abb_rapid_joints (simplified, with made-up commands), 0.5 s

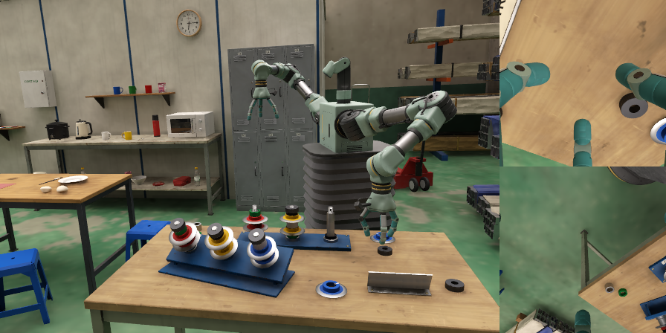R joints -29 134 56 111 -85 111 107, 373 -256 463, 0 0 -100, 0 100 0, 142, tips 0 -82 147, 71 41 147, -71 41 147. L joints 61 125 -99 116 -106 62 -70, 91 603 128, 0 0 -100, 73 -68 0, 65, tips 0 41 146, 35 -20 147, -35 -21 146. Torso joints 439. Base. Camera 595 1781 647, -7 -97 -21, -100 8 -5
T_ROB_R: MoveAbsJ [-28.5,133.6,55.9,111.2,-85.0,111.2,106.5], v10, fine, tool0;
T_ROB_R: g_MoveTo 142.1;
T_ROB_R: Set_thumb [0.0,-81.8,146.7];
T_ROB_R: Set_index [70.7,40.8,146.7];
T_ROB_R: Set_middle [-70.7,40.8,146.7];
T_ROB_L: MoveAbsJ [61.2,125.3,-99.1,116.5,-105.7,62.3,-70.2], v10, fine, tool0;
T_ROB_L: g_MoveTo 65.1;
T_ROB_L: Set_thumb [0.0,40.5,146.4];
T_ROB_L: Set_index [35.1,-20.2,146.7];
T_ROB_L: Set_middle [-35.0,-20.5,146.2];
Set_torso [439.5];
Set_base [0.0,0.0,0.0];

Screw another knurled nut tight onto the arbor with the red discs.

T_ROB_R: MoveAbsJ [-28.6,133.6,55.8,111.2,-85.0,111.1,106.6], v10, fine, tool0;
T_ROB_L: MoveAbsJ [70.7,128.9,-115.0,88.2,-89.1,59.7,-108.3], v300, fine, tool0;
T_ROB_L: g_MoveTo 65.6;
T_ROB_L: Set_thumb [0.0,41.3,146.3];
T_ROB_L: Set_index [35.1,-20.3,146.7];
T_ROB_L: Set_middle [-35.3,-20.8,146.1];
Set_base [-0.1,0.1,0.0];
